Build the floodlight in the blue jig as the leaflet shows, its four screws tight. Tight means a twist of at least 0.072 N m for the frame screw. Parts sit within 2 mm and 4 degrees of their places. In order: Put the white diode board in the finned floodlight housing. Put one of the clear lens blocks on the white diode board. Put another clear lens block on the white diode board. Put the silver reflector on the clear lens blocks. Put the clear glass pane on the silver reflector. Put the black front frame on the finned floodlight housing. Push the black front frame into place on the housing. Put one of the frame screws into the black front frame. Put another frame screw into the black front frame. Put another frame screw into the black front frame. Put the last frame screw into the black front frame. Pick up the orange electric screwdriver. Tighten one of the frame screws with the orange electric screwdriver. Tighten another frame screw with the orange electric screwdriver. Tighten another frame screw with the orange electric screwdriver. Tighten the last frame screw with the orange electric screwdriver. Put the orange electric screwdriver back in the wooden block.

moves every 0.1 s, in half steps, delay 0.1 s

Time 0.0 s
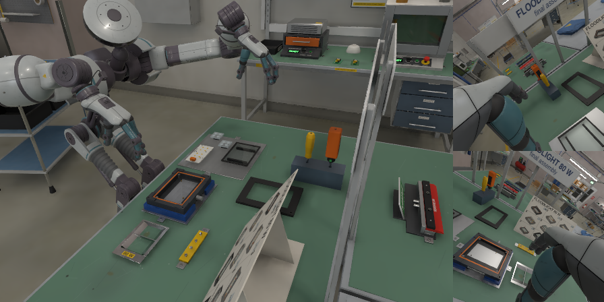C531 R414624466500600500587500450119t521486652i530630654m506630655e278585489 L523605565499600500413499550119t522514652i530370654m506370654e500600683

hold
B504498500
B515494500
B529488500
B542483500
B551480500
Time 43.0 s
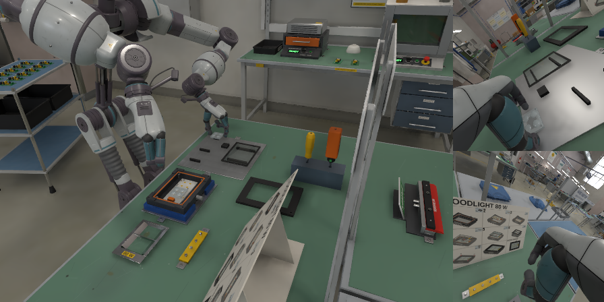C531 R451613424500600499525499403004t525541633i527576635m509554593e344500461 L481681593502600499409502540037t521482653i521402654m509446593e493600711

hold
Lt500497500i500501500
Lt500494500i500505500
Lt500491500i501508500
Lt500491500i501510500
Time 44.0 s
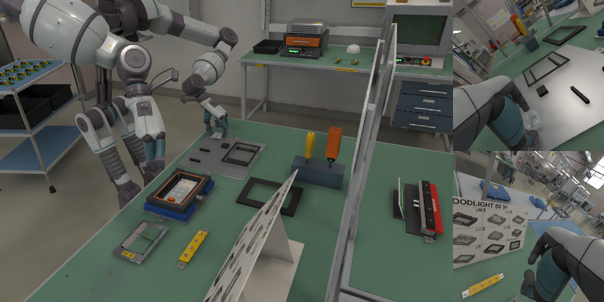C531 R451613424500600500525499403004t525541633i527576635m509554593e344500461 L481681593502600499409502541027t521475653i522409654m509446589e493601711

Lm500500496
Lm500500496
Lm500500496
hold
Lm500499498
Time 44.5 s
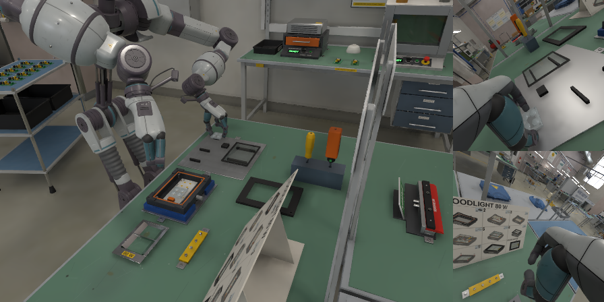C531 R451613424500600499525499403004t525541633i527576635m509554593e344500461 L481681593502600499409502541027t521475653i522409654m509446583e493601711

L500492500
L500480500
L500464496
L497452488
L491448467
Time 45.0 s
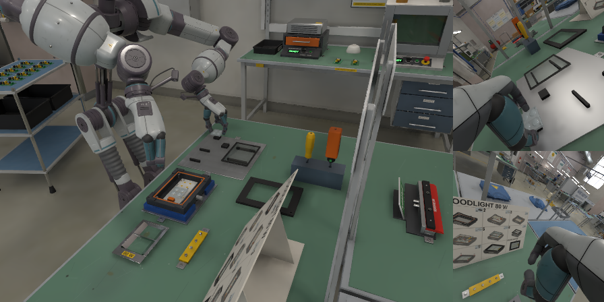C531 R451613424500600499525499403004t525541633i527576635m509554593e344500461 L481676593502600499409502541028t521475653i522409654m509445581e493599712

L485452445e527506435
L479466420e531520406
L477478404e528530388
L473490398e522536378
L473496398e514536379
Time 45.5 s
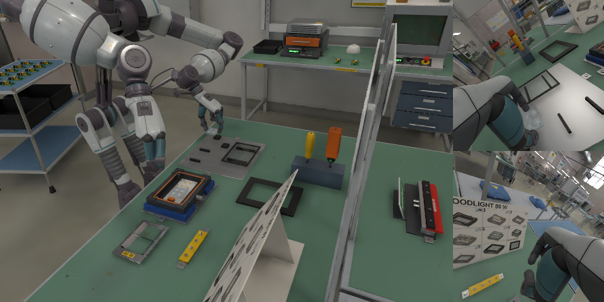C531 R451613424500600499525499403004t525541633i527576635m509554593e344500461 L476666574502600499409502541028t521475653i522409654m509445581e499603693

L471498399e507534381
L471498399e499530384
L473498398e494524386
L473500398e490520390
L472502400e486518393
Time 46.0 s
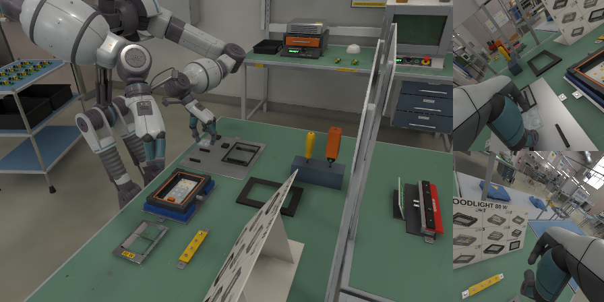C531 R451613424500600499525499403004t525541633i527576635m509554593e344500461 L469666547502600500409502541028t521475653i522409654m509445581e501611662

L472500400e481514395
L473498398e478510398
L473498398e473508398
L471500399e472506402
L471502399e467504407
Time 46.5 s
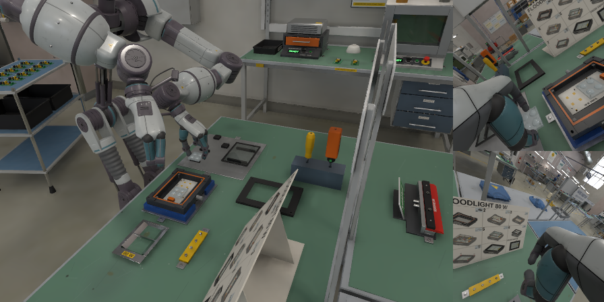C531 R451613424500600499525499403004t525541633i527576635m509554593e344500461 L462666520502600500409502541028t521475653i522409654m509445581e496614633

L472504400e464502409
L474508405e461502417
L479516420e464506434
L485520441e470506454
L492526468e481508478
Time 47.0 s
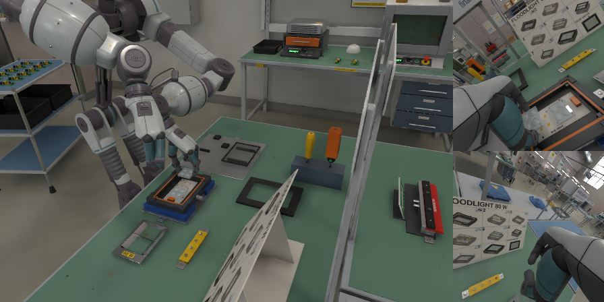C531 R451613424500600499525499403004t525541633i527576635m509554593e344500461 L455669496502600500409502541028t521475653i522409654m509445581e486615609

L499524488e491510496
L500522500e496510505
L499518502e498508505
L502510501e500504504
Le501502503
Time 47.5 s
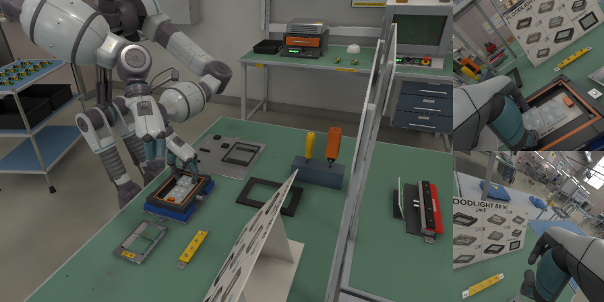C531 R451613424500600499525499403004t525541633i527576635m509554593e344500461 L455674493502600499409502541028t521475653i522409654m509445581e483617606

hold
hold
hold
L499504502499498502500
L497508501501498503500
L497508501501498503500
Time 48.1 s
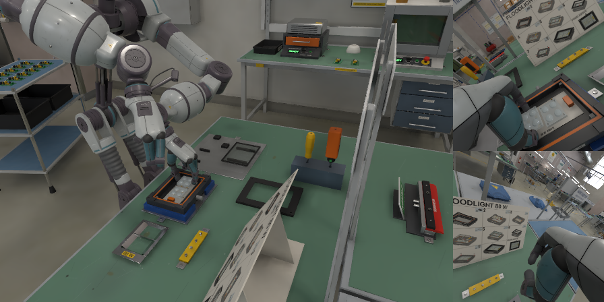C531 R451613424500600499525499403004t525541633i527576635m509554593e344500461 L455675493502600499409502541028t521475653i522409654m509445581e483618607

L500506500
L500506500
L500506500
L500504500
L500504500
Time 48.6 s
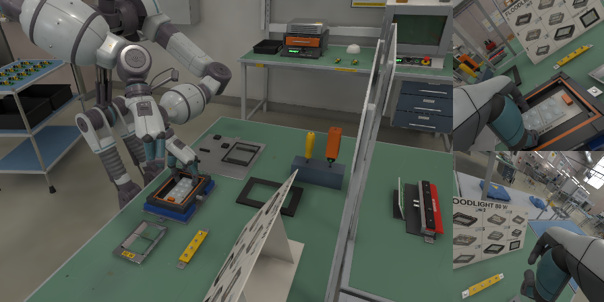C531 R451613424500600499525499403004t525541633i527576635m509554593e344500461 L454676493501600500408501540028t521475653i522409654m509445581e482619607

L500506500
hold
L500500500
hold
hold
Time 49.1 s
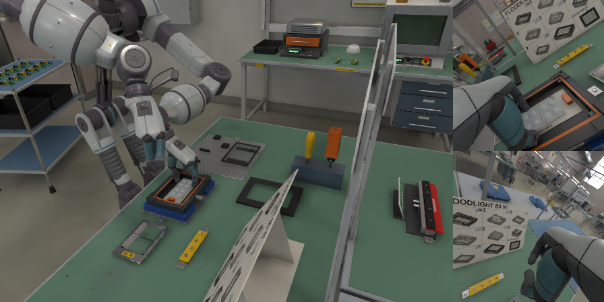C531 R451613424500600499525499403004t525541633i527576635m509554593e344500461 L454677493501600500408501540028t521475653i522409654m509445581e482619607

hold
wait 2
Li500505500
Lt500498500i500502500
Lt500501500i500500499
Li500499500
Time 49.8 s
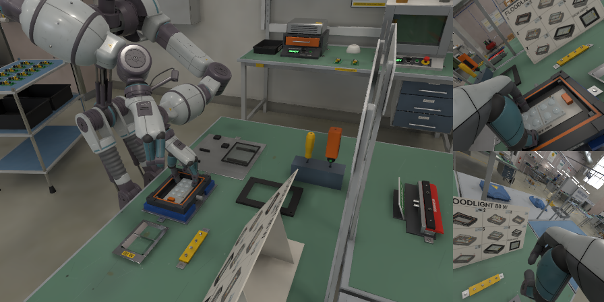C531 R451613424500600499525499403004t525541633i527576635m509554593e344500461 L454677493501600500408501540028t521475653i522408655m509445581e482619607

Lt500501500i500499500
Lt500501500i500499500
Lt500502500i500499500
L500496500
L500488500
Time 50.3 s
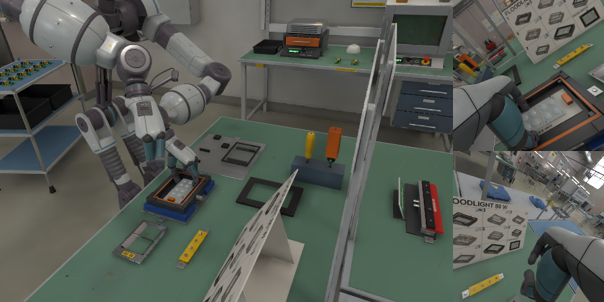C531 R451613424500600499525499403004t525541633i527576635m509554593e344500461 L454677493501600500408501540031t521477653i522407654m509445581e482619607

L500474500t500501500m500500502
L500462500t500501500i500499500m500501506
L500458500m500501508
L500462500m500500507
L500476500m500500505
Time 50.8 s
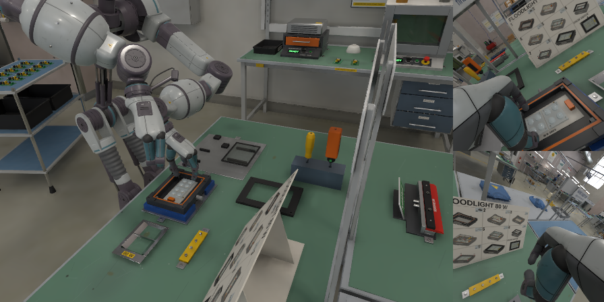C531 R451613424500600500525499403004t525541633i527576635m509554593e344500461 L454669493501600499408501540032t521478653i522406654m509446588e483617607

L500490500m500500503
hold
Lm500500501
hold
Lt500505501i500493500m500499503
Lt500523501i501474496m498491520
Lt499542495i504457490m497457544
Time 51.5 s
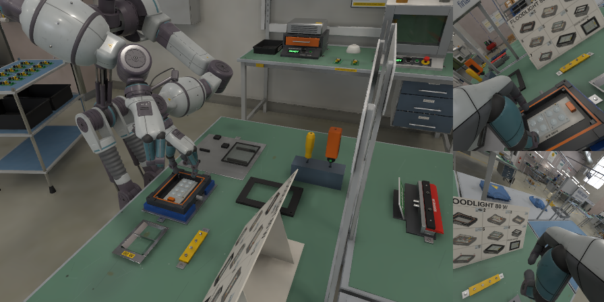C531 R451613424500600499525499403004t525541633i527576635m509554593e344500461 L454667493501600500408501540034t521480653i522404654m509446593e484616606

Lt500553482i506452482m498416539
Lt499540479i504464481m499412516
Lt499523483i504479486
Lt501509491m500475493
Lt501504496m500489495
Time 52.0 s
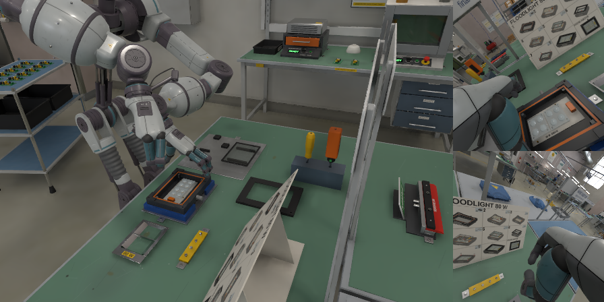C531 R451613424500600499525499403004t525541633i527576635m509554593e344500461 L454667493501600500408501540119t520541634i528344633m506351636e484616606

Li501499499
Lt500500499i501500500m500499500
R497504501500496500500 L506492505t500495502i500504504m500505505e510490502
R497508503500488500500 L514484513t500493507i500507507m500509508e515486511
R492516503500480500500 L527484527t500490509i500510509m500510509e524488530
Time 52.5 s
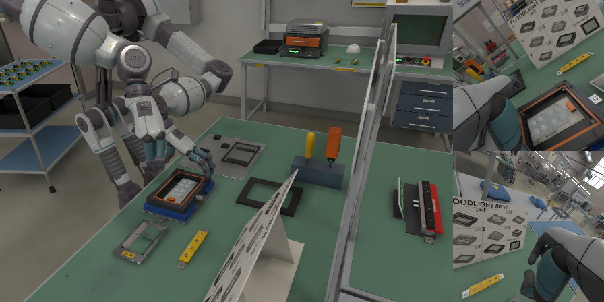C531 R451613424500600499526499403004t525541633i527576635m509554593e343500460 L455666494501600500408501540119t521543631i530342632m506342634e484615606

R492520503501472498500 L541490545t500489509i500511509m500511509e530492551
R487528505501468498500 L556498560t500488508i500511509m500511509e539494570
R487528505501464498500 L566500569i500511508m500511508e542492582
R487530505503464499500 L570504573i500511508m500511507e541490589
R489528504501464498500 L572502574t500497501i500505503m500505503e536488591
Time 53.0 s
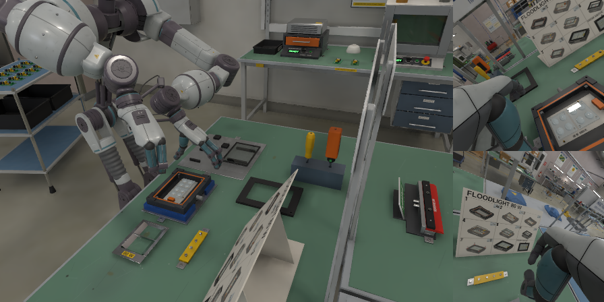C531 R448619425501600500550500413004t525541633i527576635m509554593e335506458 L466664506501600499408501540119t521527644i530358646m506359649e493613621

R489528506502464496500 L572502574t500498501i500505503m500504502e534486592
R487528505502464496500 L570502573501500498500t500496503i500504502e529484592
R485530504501464498500 L570504573t500494504i500502501m500501500e525484592
R487528505501462498500 L570500573t500493502i500507502m500504501e522480593
R487530505503462499500 L572504574t500499500i500501500m500500501e517480593
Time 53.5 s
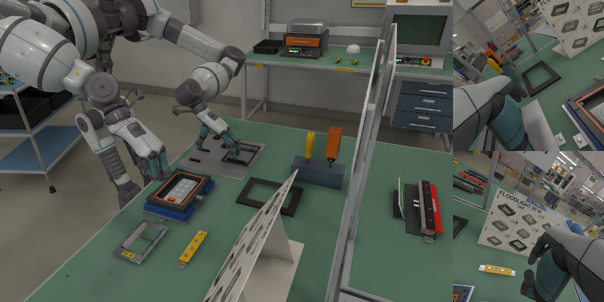C531 R445626427502600501576499435004t525541633i527576635m509554593e326512457 L485664526502600499408502540119t521521648i530367651m506367653e501609646

R489528506503464499500 L570504573t500499501i500499500m500499500e514478592
R490526507501466498500 L563502565500500500500t500490503i500504501m500502500e510480581
R489524504501472498500 L551504553t501501499i500497499m500499499e506484566
R491522500501474498500 L542504543t501501500i500498500m500499500e502486555
R491524500501470498500e438588477 L535508535t500505499e499490546
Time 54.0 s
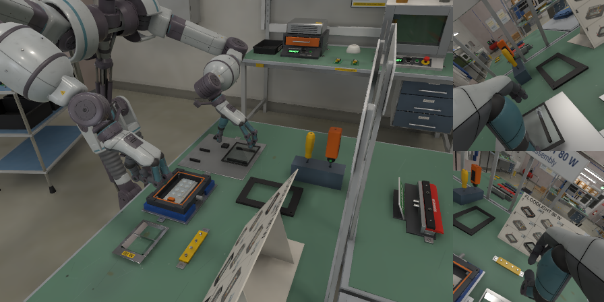C531 R442634428502600503592499462004t525541633i527576635m509554593e330508458 L502665544502600499409502540119t521512651i530370652m506368653e504604668

R485530504503466499500e414630472 L525516527e497496536
R480532504501462498500e423630481 L512528516e495506520
R485526504500462496500 L506528505
R487528505502462496500 L503524503
R489528506502462496500 L502510501
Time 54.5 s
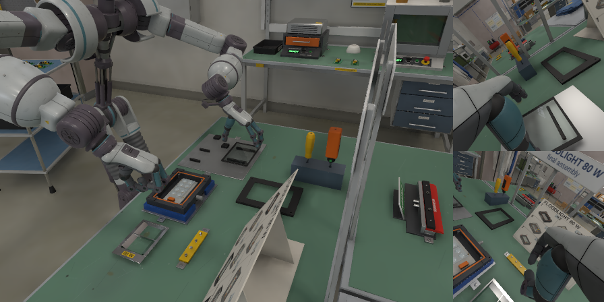C531 R438641429503600504600497492004t525541633i527576635m509554593e314534452 L508670550502600500409502540119t521517650i530367652m506367653e503604675

R487528505500462496500
R485528504499464497500
R487528505501464498500
R489528506502462496500
R489530504500462496500
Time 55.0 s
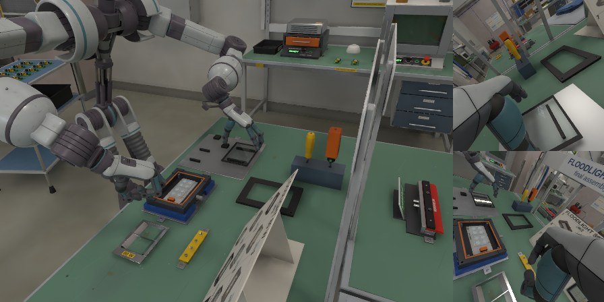C531 R435648431504600506597495525004t525541633i527576635m509554593e314545451 L508671550502600499408502540119t521517650i530367652m506367653e503604675

R489530504500464496500 L502502501500502500500
R489528506499464497500 L500500500
R487530505499464497500
R487528505499464497500
R488532503501464498500
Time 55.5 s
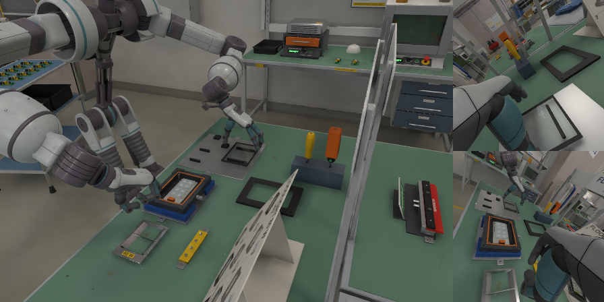C531 R432656432505600507582492556004t525541633i527576635m509554593e320550449 L508671550502600499409502541119t521517650i530367652m506367653e503604675

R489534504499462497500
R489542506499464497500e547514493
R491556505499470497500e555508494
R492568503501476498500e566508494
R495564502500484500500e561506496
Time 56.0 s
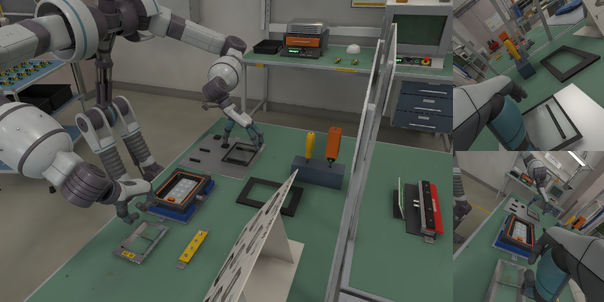C531 R429667433506599508560490580004t525541633i527576635m509554593e332553448 L508672550502600499409502541119t521517650i530367652m506367653e503604675

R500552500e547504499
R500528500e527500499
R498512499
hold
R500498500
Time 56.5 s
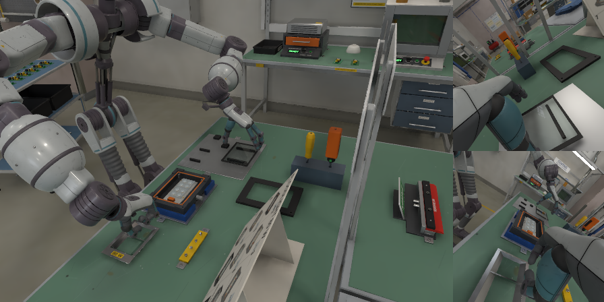C531 R428678434505599509554489584004t525541633i527576635m509554593e342554447 L508672550502600499409502541119t521517650i530367652m506367653e503604675

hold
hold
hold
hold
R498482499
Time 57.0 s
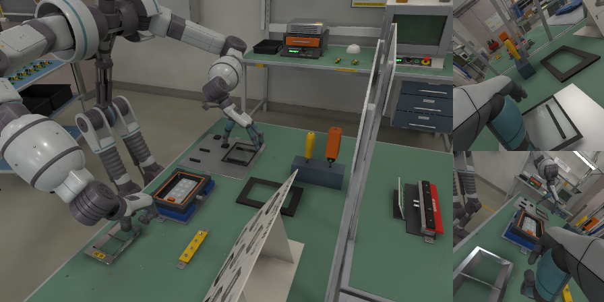C531 R428678434505599509554490584004t525541633i527576635m509554593e342554447 L508672550502600499409502541119t521517650i530367652m506367653e503604675

R496464500
R487450501
R472448503500502500500 L500500500
R450460499500504500500
R432478500500504500500
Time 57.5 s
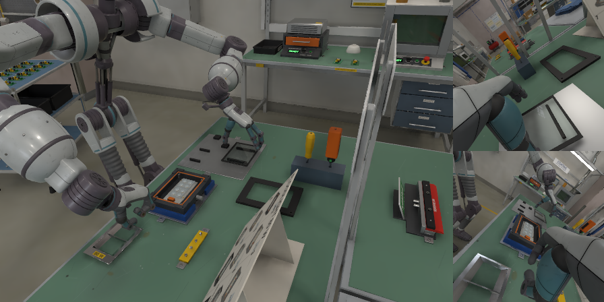C531 R425668434506599508555490583004t525541633i527576635m509554593e334550448 L508672550502600499409502541119t521517650i530367652m506367653e503604675

R426500500502504501500
R430518499502506501500
R448540499
R470552500500502500500
R487552499
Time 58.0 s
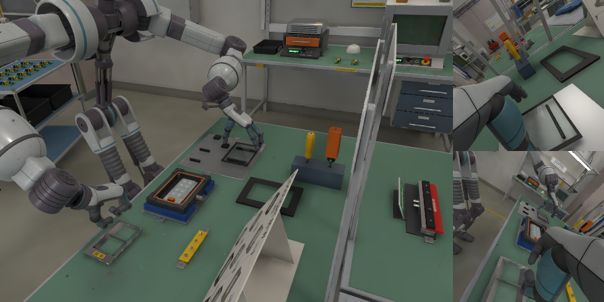C531 R408670434506599508558490581004t525541633i527576635m509554593e317551450 L508671550502600499409502541119t521517650i530367652m506367653e503604675

R498544499
R500524500
R500508500
hold
hold
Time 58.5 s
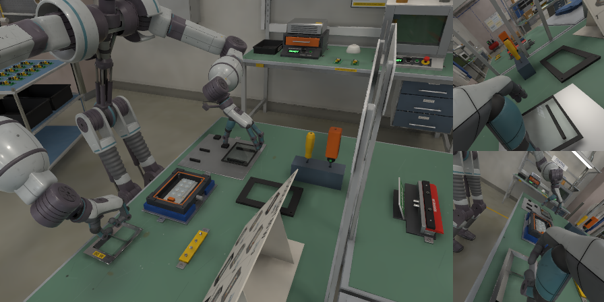C531 R406679433506599508558490581004t525541633i527576635m509554593e321554449 L508672550502600499409502541119t521517650i530367652m506367653e503604675

R500516500
R501532498
R501540498e528512495
R501536498e528510495
R499528502e523504497
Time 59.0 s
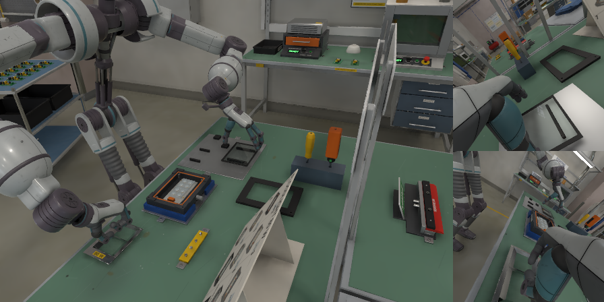C531 R406684433506599508558490581004t525541633i527576635m509554593e324556449 L508672550502600499409502541119t521517650i530367652m506367653e503604675

R497520501e516500498
hold
R499504502499500502500
hold
Rt500503500i500499500
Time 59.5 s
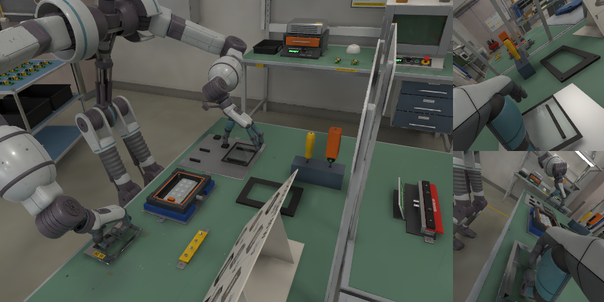C531 R406688433506600508558490581004t525541633i527576635m509554593e328556448 L508672550502600499409502541119t521517650i530367652m506367653e503604675

Rt499506500i500496501
hold
Rt500504500i501495500
Rt501503500i501494500
Rt500503500i500494500
